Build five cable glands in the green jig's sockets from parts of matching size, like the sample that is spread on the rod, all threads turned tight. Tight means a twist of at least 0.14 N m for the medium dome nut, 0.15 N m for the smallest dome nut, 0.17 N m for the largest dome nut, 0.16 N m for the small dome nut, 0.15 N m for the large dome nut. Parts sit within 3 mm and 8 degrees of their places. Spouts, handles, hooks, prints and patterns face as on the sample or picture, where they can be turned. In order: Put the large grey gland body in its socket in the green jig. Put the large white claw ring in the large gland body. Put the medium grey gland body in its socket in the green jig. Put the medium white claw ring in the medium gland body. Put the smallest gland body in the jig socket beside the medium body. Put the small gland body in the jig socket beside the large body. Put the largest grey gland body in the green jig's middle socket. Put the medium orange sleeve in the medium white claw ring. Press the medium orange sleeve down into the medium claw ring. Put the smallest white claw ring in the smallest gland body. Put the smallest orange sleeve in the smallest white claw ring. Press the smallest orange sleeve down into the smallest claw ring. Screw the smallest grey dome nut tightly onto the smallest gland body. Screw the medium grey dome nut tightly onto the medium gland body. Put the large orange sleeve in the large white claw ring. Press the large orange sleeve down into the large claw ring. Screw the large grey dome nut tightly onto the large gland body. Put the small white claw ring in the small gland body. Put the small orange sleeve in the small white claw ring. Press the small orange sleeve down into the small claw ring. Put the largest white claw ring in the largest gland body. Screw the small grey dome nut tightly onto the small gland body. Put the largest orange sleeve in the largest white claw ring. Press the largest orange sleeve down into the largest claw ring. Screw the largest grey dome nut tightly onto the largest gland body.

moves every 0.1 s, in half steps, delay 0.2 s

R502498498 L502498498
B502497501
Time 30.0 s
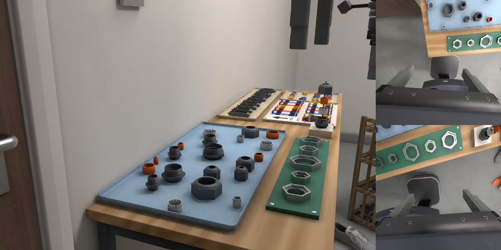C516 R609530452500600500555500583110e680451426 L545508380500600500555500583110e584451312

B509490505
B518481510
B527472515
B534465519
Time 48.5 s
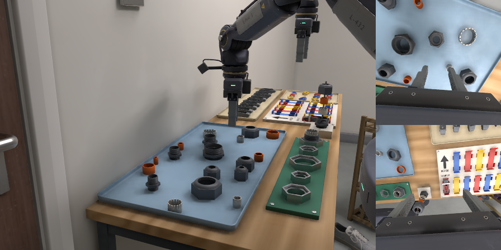C516 R593530541500600500540500592110e652451491 L523569487500600500518500598047e558481423

L471520498
L489510498502498500500
hold
hold
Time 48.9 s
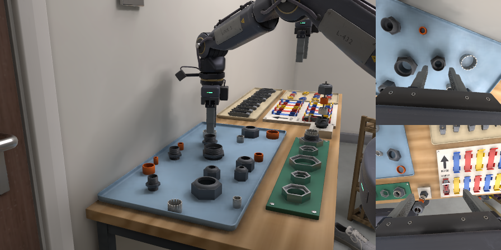C516 R593530541500600500540500592110e652451491 L515573487500600500515500599047e554487424

hold
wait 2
L502498500
hold
hold
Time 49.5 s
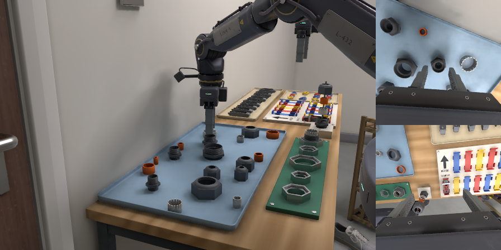C516 R593530541500600500540500592110e652451491 L515573487500600501515499599047e554487424

hold
L501512496
L499526496
L499526496
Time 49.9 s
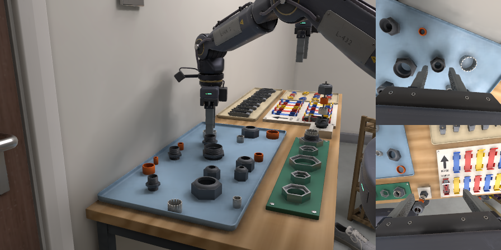C516 R593530541500600500540500592110e652451491 L515574487500600501515499599047e554487424

L500518498
L502512498
L502508498500500502479
L499504496
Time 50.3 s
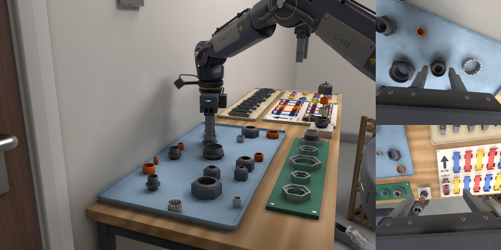C516 R593530541500600500540500592110e652451491 L515579487500600500515499599047e553489425

L500502498500500500500
hold
hold
hold
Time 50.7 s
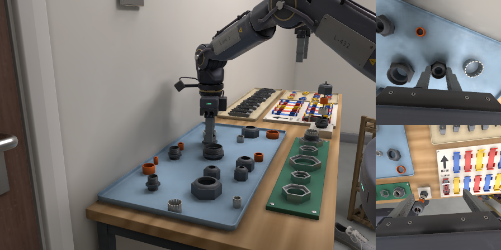C516 R593530541500600500540500592110e652451491 L515580487500600500515500599032e553490426

L502500498500500500491
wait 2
L502476498500498500500
L505454491500496500500
L518444459500492500500
L533450426500486500500
